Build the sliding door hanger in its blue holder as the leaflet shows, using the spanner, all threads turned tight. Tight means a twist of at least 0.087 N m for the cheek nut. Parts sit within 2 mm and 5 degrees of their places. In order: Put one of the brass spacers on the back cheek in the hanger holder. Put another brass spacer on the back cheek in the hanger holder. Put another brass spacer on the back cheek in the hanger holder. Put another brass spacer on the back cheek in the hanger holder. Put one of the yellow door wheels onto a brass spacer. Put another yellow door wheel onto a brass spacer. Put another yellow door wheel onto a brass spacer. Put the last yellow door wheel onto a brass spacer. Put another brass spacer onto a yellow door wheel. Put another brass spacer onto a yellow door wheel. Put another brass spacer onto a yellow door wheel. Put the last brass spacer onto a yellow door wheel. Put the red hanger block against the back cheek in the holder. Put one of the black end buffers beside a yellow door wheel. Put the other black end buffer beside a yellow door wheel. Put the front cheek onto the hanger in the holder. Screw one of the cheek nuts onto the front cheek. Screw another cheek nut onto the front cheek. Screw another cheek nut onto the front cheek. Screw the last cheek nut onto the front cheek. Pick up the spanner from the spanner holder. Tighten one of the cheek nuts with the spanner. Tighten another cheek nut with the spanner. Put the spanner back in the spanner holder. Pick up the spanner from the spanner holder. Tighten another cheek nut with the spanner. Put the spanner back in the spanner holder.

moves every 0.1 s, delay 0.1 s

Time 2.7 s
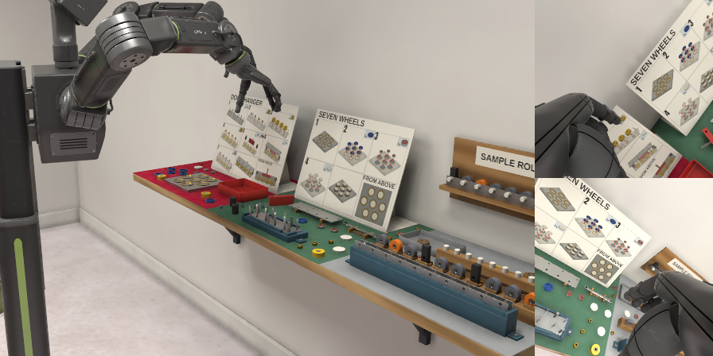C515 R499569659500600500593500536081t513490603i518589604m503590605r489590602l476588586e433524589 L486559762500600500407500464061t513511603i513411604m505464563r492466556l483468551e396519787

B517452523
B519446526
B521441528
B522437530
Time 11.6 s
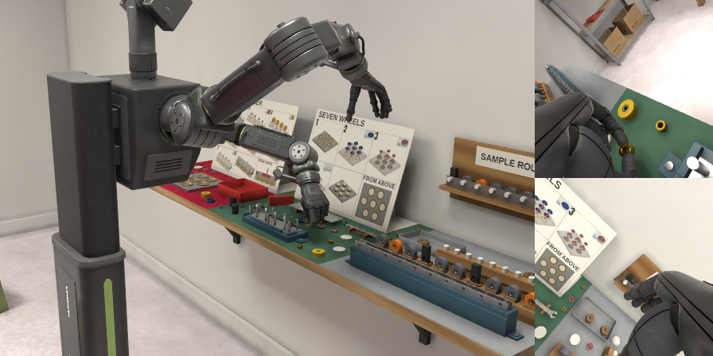C515 R563569638500600500581500559081t513490603i518589604m503590605r489590602l476588586e516524554 L533648665501600501473499596004t515474590i516452592m506463555r492465550l482466546e465591720

L450481543499523501500e468491538
L451495542500522501500e468498532
L456505538500519501500e471503525
L465509530500515501500e478505517
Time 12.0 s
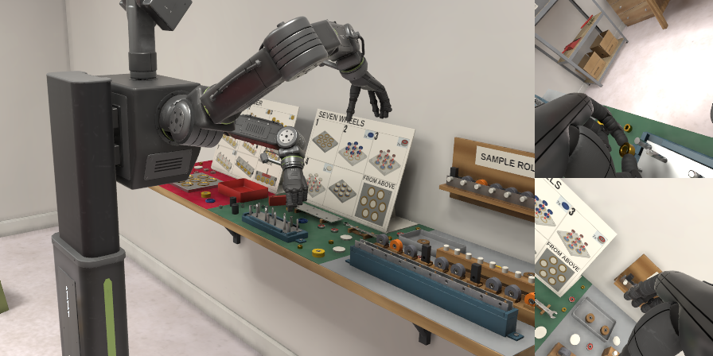C515 R563569638500600500581500559081t513490603i518589604m503590605r489590602l476588586e516524554 L519642677501600500495500600004t515474590i516452592m506463555r492465550l482466546e456588732

L474509522500511501500e485504511
L483507513
hold
hold
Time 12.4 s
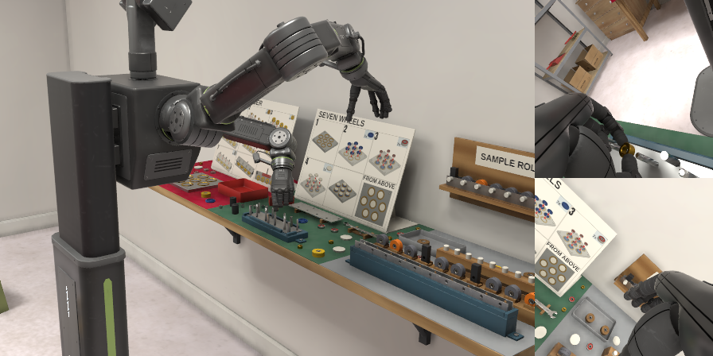C515 R563569638500600500581500559081t513490603i518589604m503590605r489590602l476588586e516524553 L512645684501600500506500600004t515474590i516452592m506463555r492465550l482466546e450589737

L498500501
hold
hold
L499501501499500499500
L499503501
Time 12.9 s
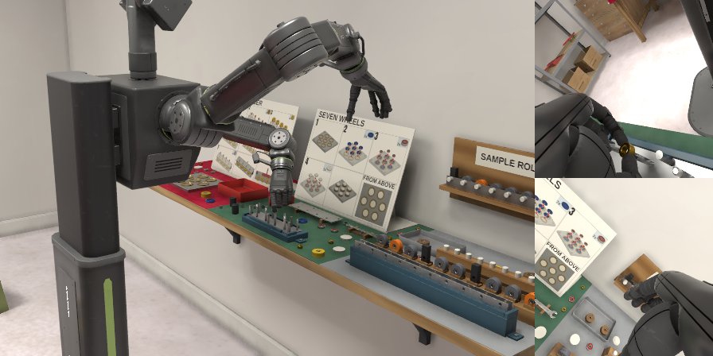C515 R563569638500600500581500559081t513490603i518589604m503590605r489590602l476588586e516524553 L512645684500600500507500600004t515474590i516452592m506463555r492465550l482466546e450589737

L499504501498500499500
L499506501499500499500
L499510500
L499514500
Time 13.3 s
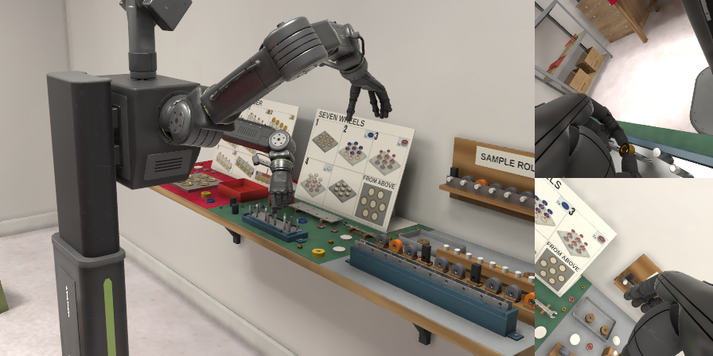C515 R563569638500600500581500559081t513490603i518589604m503590605r489590602l476588586e516524553 L512647685501600499507501600004t515474590i516452592m506463555r492465550l482466546e449590737

L499517500
L499517500
L499516500
L498514500
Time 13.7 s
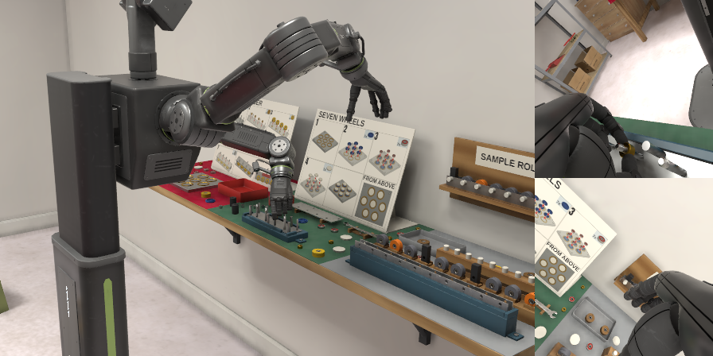C515 R563569638500600500581500559081t513490603i518589604m503590605r489590602l476588586e516524553 L512652685501600499507501600004t515474590i516452592m506463555r492465550l482466546e449593736

L498510500
hold
hold
hold
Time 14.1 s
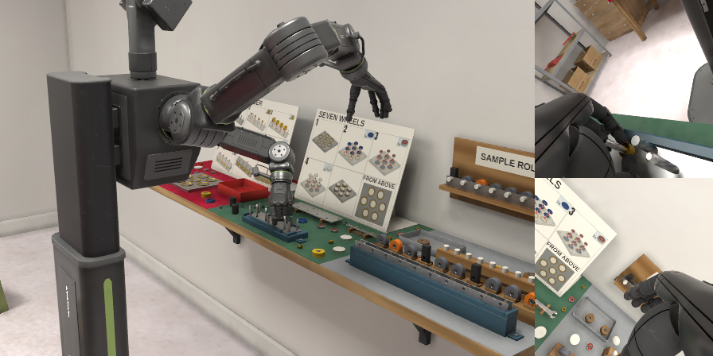C515 R563569638500600500581500559081t513490603i518589604m503590605r489590602l476588586e516524553 L512655685501600499507501600004t515474590i516452592m506463555r492465550l482466546e449595735

hold
L499499500t500498500l500500499
L499498500t500499500i500501500l500500499
Lt500501500i500499500l500500501
L499497500i500498500l500500501
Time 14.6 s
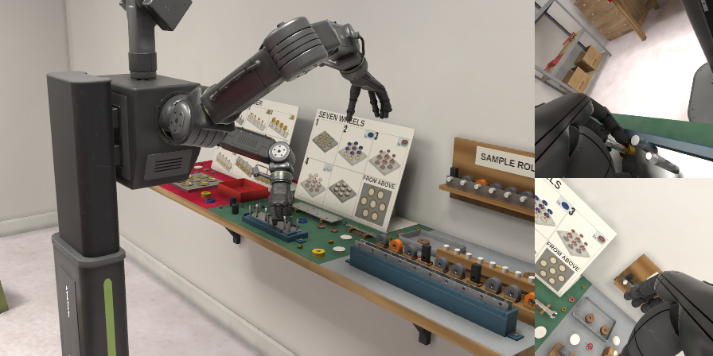C515 R563569638500600500581500559081t513490603i518589604m503590605r489590602l476588586e516524553 L512655685501600499507501600005t515475591i516451592m506463555r492465550l482466545e449595735

L499493500t500502500i500498500
L499487500t500503500i500498500
L499476499500499500500t499506500i499493500m500500501r500500501
L501466497500497500500t499510501i498488500m500500504r500501502l500500501e501482507
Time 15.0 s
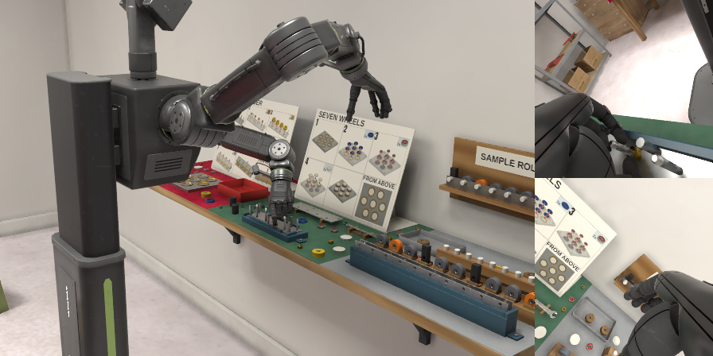C515 R563569638500600500581500559081t513490603i518589604m503590605r489590602l476588586e516524553 L512653685501600499507501600009t515478591i516449592m506463555r492465550l482466546e449594736

L505460488500488500500t499506500m500500505r500502503
L511460478500479500500m500500505r500502503l500500502
L517468467500467500500t500499499
L522478459500458501500r500499503l501501503
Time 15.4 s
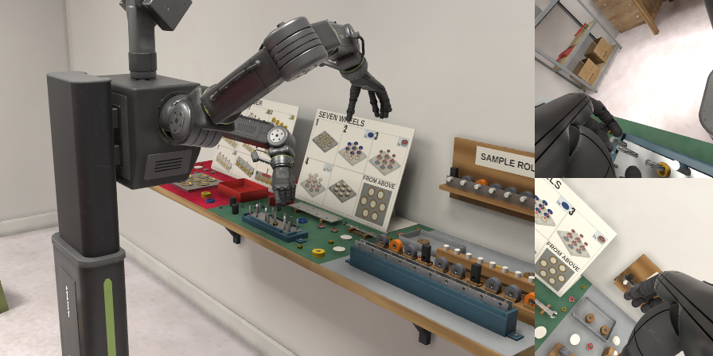C515 R563569638500600500581500559081t513490603i518589604m503590605r489590602l476588586e516524553 L514642681501600500494500600022t514485591i514437592m506464561r492467553l481466547e449588738

L524496455500451501500e517486491
L524514454499447500500m500500501
L523530456499446499500
L520538459498448499500
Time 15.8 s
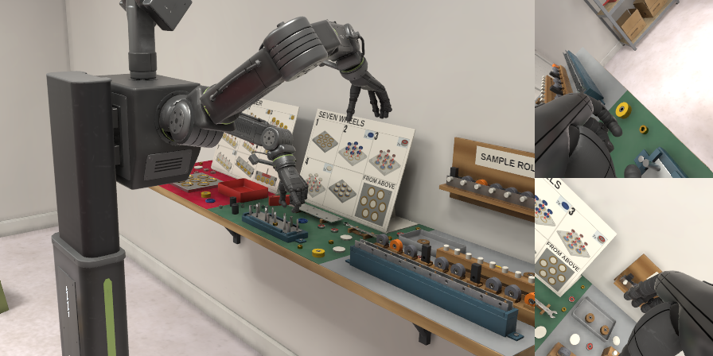C515 R563569638500600500581500559081t513490603i518589604m503590605r489590602l476588586e516524554 L521641668499600502446498584021t514484590i514437592m506464562r492466555l482467550e454584735

L517540464498454498500
L514538471498461498500
L510532480499473497500
L506525488500483498500
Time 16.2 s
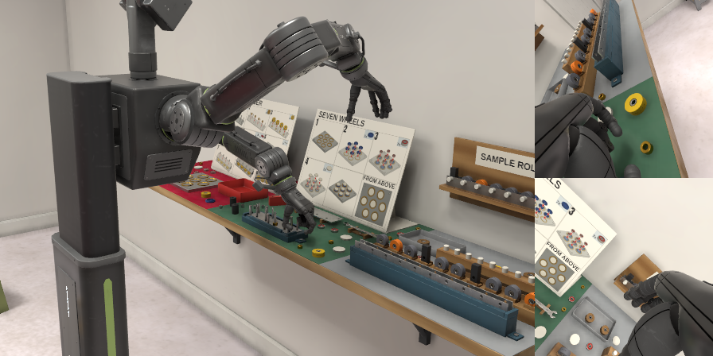C515 R563569638500600500581500559081t513490603i518589604m503590605r489590602l476588586e516524554 L527653657498600500414499550021t514484590i514437592m506464563r492466556l482467550e459592727

L502516494
L500509498
hold
hold
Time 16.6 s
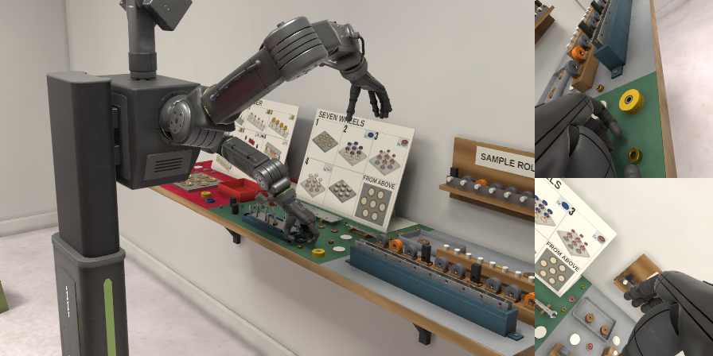C515 R563569638500600500581500559081t513490603i518589604m503590605r489590602l476588586e516524554 L528658655500600500409500541021t514484590i514437592m506464563r492466556l482467550e460598722

hold
hold
L499505500t500497500i500503499
L499510501t500495500i500505499
L499512501i500505500
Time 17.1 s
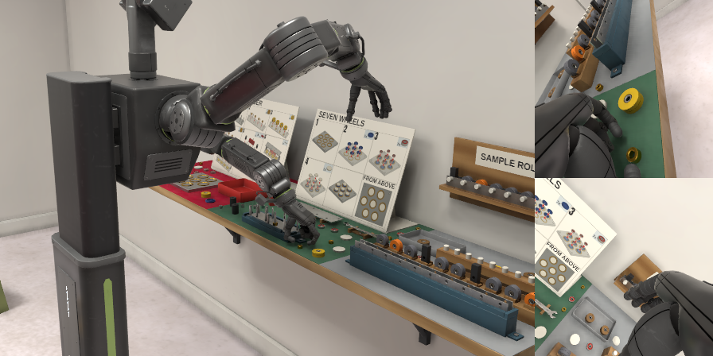C515 R563569638500600500581500559081t513490603i518589604m503590605r489590602l476588586e516524554 L528659655500600500409500541019t514483590i514439591m506464563r492466556l482467550e460599722

L499509501i500505500
L499505500t500498500i500505500
Li500505500
Lt501498500i501505500
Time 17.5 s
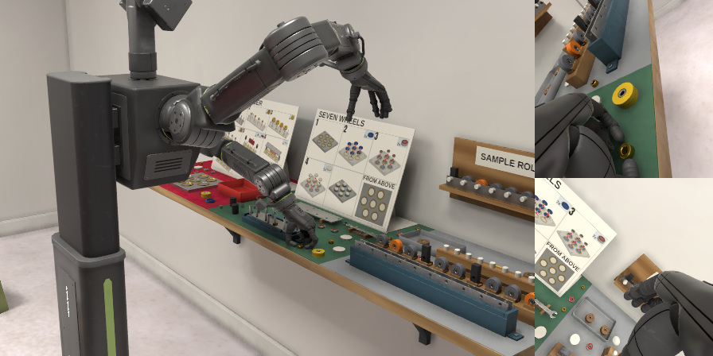C515 R563569638500600500581500559081t513490603i518589604m503590605r489590602l476588586e516524554 L528662655500600500409500541011t514478590i514445591m506464563r492466556l482467550e459601721

Lt501497500i501504500
Lt500496500i500504500
Lt500496500i500504501
Li500504501
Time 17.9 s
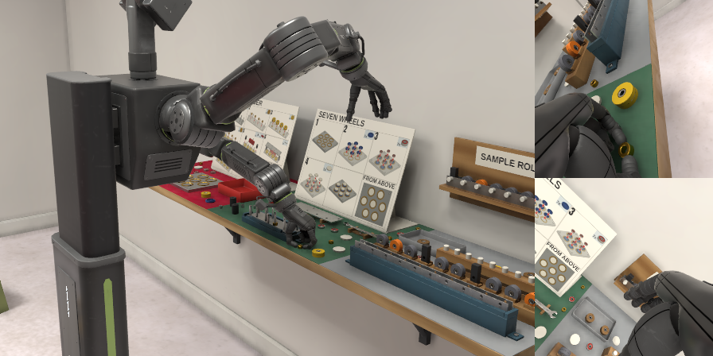C515 R563569638500600500581500559081t513490603i518589604m503590605r489590602l476588586e516524554 L528662655500600500409500541006t514475590i515450591m506464563r492466556l482467550e459601721

Lt500501500i500501500
Lt500498498i500502498m500500498r500500498l500500499
Lm500500497l500500498
Lt501496499i501503499r500500497
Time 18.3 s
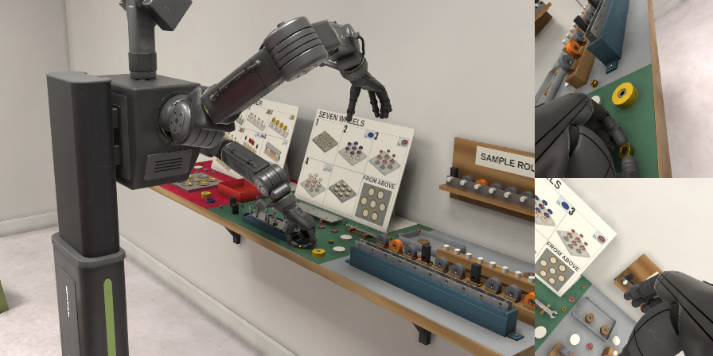C515 R563569638500600500581500559081t513490603i518589604m503590605r489590602l476588586e516524554 L528662655500600500409500541005t514475590i515451591m506464561r492466555l482467549e459601721

L499496500m500500497l500500498
L499492500m500500497r500500498l500500498
L499485501500499499500t500497499r500500498
L498479502500498499500
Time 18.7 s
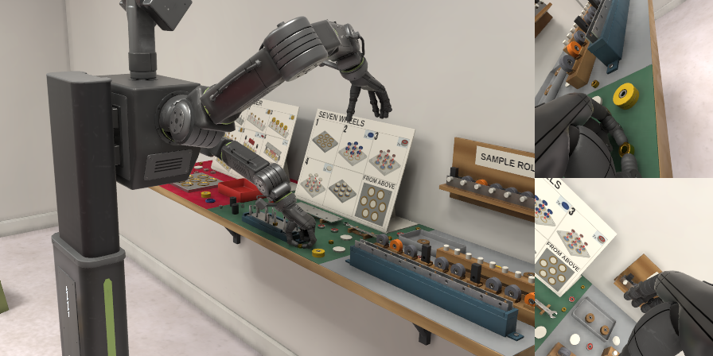C515 R563569638500600500581500559081t513490603i518589604m503590605r489590602l476588586e516524554 L528661655500600500409500541004t515474590i516451591m506463558r492466552l482467547e459601721

L496472505500494500500m500499498r500499498l500499499
L493467510500489500500e498486512
L490461517500481500500
L486460525500474500500
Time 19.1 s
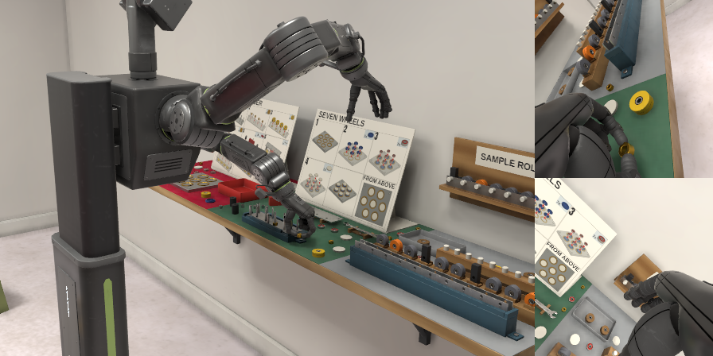C515 R563569638500600500581500559081t513490603i518589604m503590605r489590602l476588586e516524554 L527653657500600500406500534005t515474590i516451591m506463556r492465550l482466546e459598723

L482465533500466500500e488491518
L479474540500462500500e489486519
L479488540500463500500e491483518
L481501537500468500500e493483515
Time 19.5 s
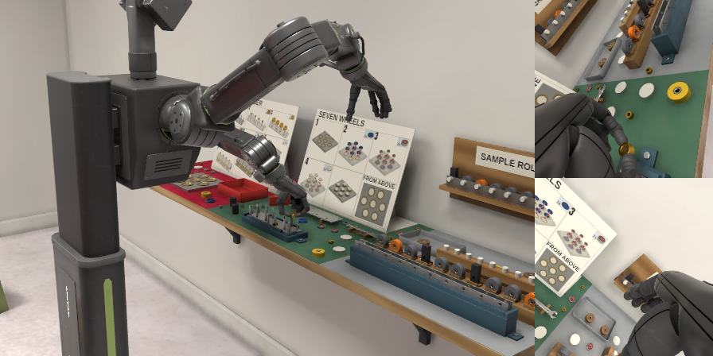C515 R563569638500600500581500559081t513490603i518589604m503590605r489590602l476588586e516524554 L522643667500600500400500501005t515474590i516451591m506462555r492465550l482466546e456594729

L485507529500475500500e495488510
L489509522500482500500e496492507
L492506513e499494503
L495503507e500497501
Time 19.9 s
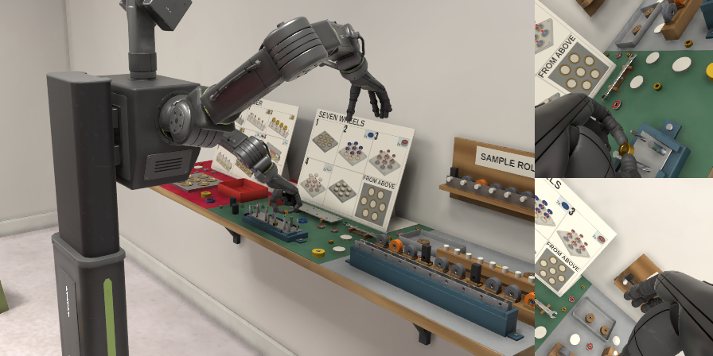C515 R563569638500600500581500559081t513490603i518589604m503590605r489590602l476588586e516524554 L518645676501600499403501475005t515474590i516451591m506462555r492465550l482466546e454590733

L497501503501498501500
hold
hold
hold
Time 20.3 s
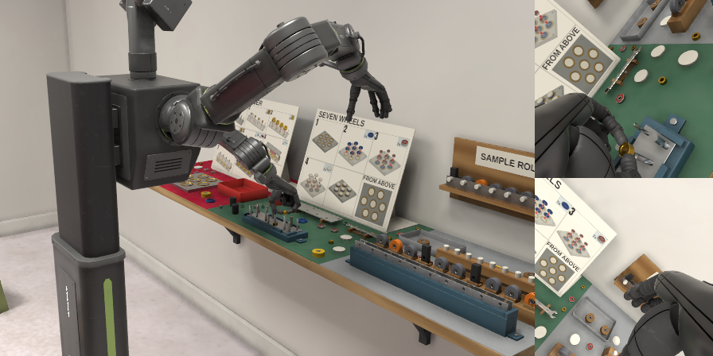C515 R563569638500600500581500559081t513490603i518589604m503590605r489590602l476588586e516524554 L518645677500600500404500472005t515474590i516451591m506462555r492465550l482466546e454589734

L499501501501500499500
L498503501e502495500
L498505501e504493499
L498506500501500499500e505491499
L499510500e505494498
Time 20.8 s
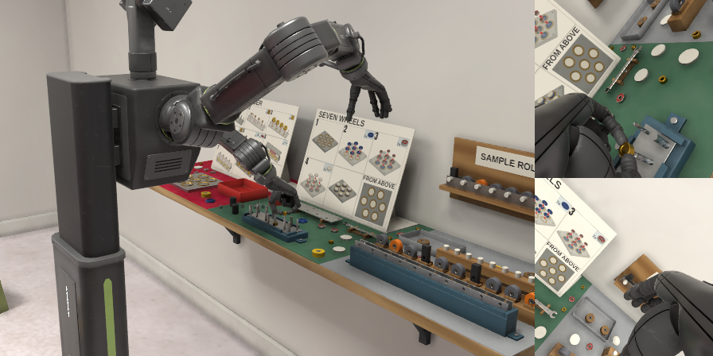C515 R563569638500600500581500559081t513490603i518589604m503590605r489590602l476588586e516524554 L518646677501600501404501472005t515474590i516451591m506462555r492465550l482466546e454588734

L499514500e505496497
L499515500e505496497
L498515500e504498497
L498511500e503498498
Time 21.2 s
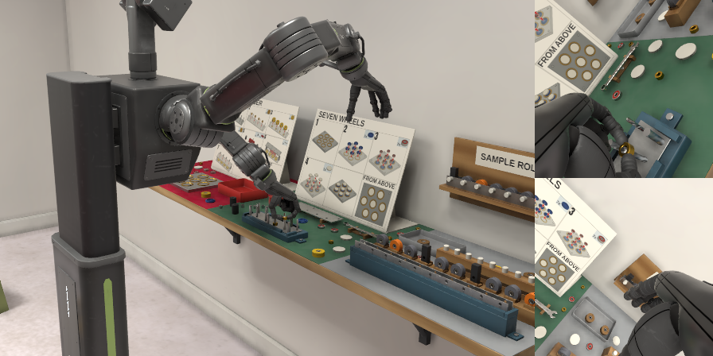C515 R563569638500600500581500559081t513490603i518589604m503590605r489590602l476588586e516524554 L518650677501600502404502472005t515474590i516451591m506462555r492465550l482466546e456587733

hold
hold
hold
hold
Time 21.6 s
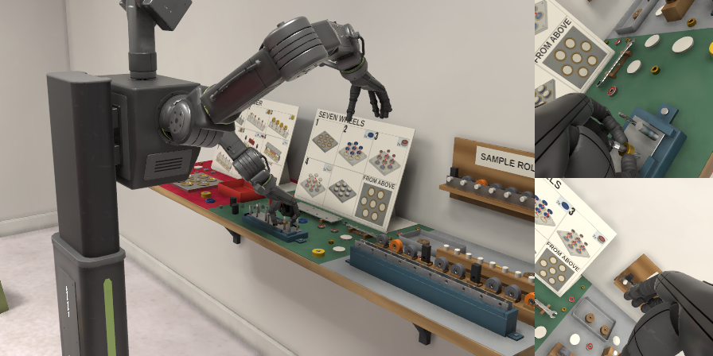C515 R563569638500600500581500559081t513490603i518589604m503590605r489590602l476588586e516524554 L518653677501600502404502472005t515474590i516451591m506462555r492465550l482466546e456586732

hold
Ri499500500m500494500r500499500 Lt501497499i500504498l500500499
Ri497500500m500472495r500483501l501493503
Ri496500500m501453477r501456489l503469505
Ri496500500m502457464r502447464l506449488
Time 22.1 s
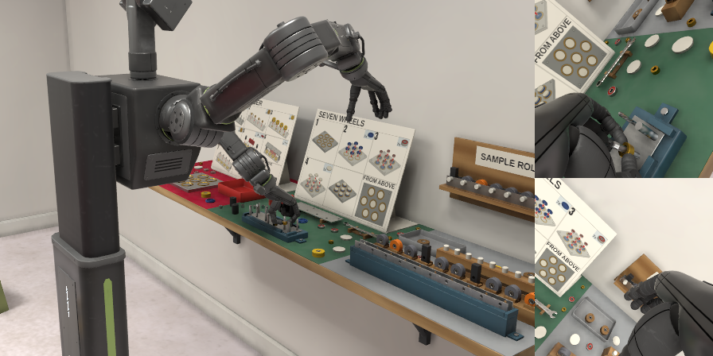C515 R563569638500600500581500559081t513490603i517589604m503579605r489585603l477586587e516524554 L518653677501600502404501472004t515474590i515451591m506462555r492465550l482466545e456586732

Rm502477467r502465456l505455464
Rr501487469l505478461
Rm500498493r501499489l501497477
Rm500499495l500501493
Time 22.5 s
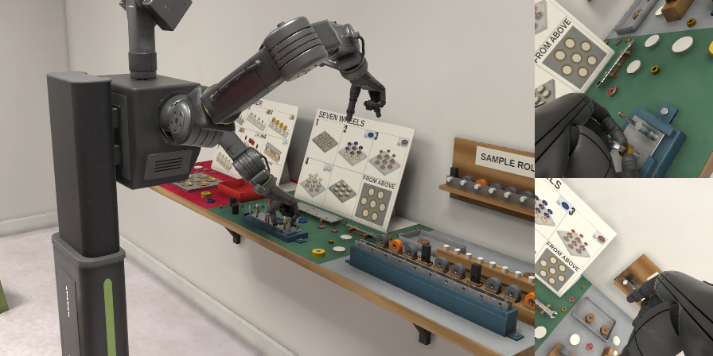C515 R563569638500600500581500559061t513489603i513589604m505537567r492533561l483532558e516524554 L518653677501600502404501472004t515474590i515451591m506462555r492465550l482466545e456586732

Rr500500498l500500498
R499499498r500501496l500500498
R502500492500501500500
R506500482501503500500r500500498e496507488
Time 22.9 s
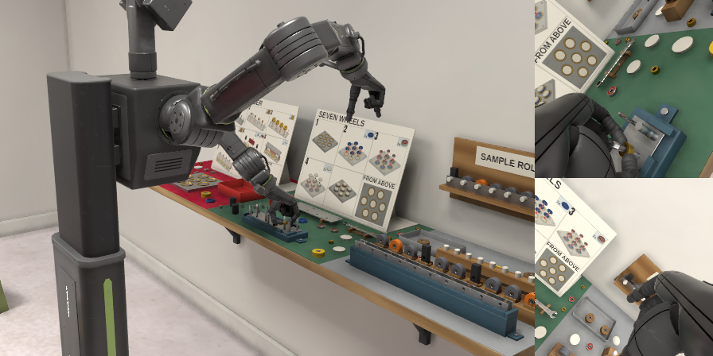C515 R563569638500600500581500559061t513489603i513589604m505536562r492533558l482533551e516524553 L518653677501600502404501472004t515474590i515451591m506462555r492465550l482466545e456586732

R509502472502504500500r500500499e492511481
R512505462503505500500e489517474
R512511456504506501500e488524469
R511517454504505502500e489532466
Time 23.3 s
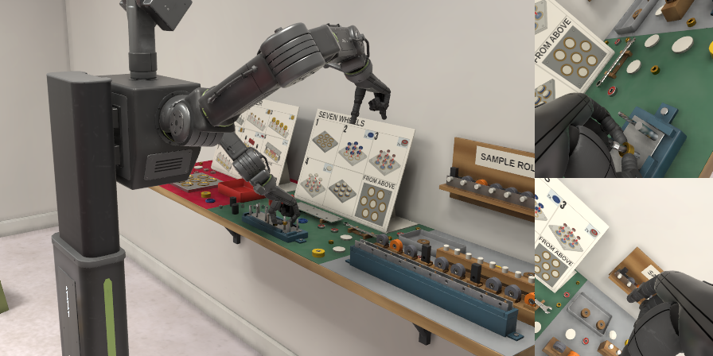C515 R566570631500600502583499556061t513489603i513589604m505536562r492534555l482533550e514527548 L518653677501600502404501472004t515474590i515451591m506462555r492465550l482466545e456586732

R508525456505503503500e491541466
R504533464506500504500e494549469
R498541477507496506500e499556475
R492546494507492506500e506560484
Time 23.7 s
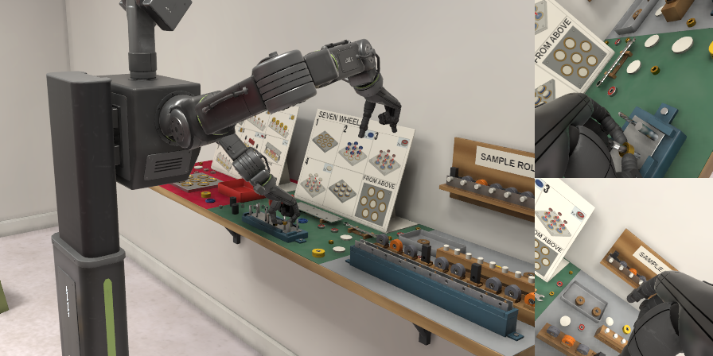C515 R569576618497600508585498553060t513489603i513589604m505536562r492534555l482533550e511539537 L518653677501600502404501472004t515474590i515451591m506462555r492465550l482466545e456586732

R485548513507486506500e513563493
R479546531506481505500e522560505
R472541548505476503500e529559517
R467534560503472501500e534549528 Le501501499
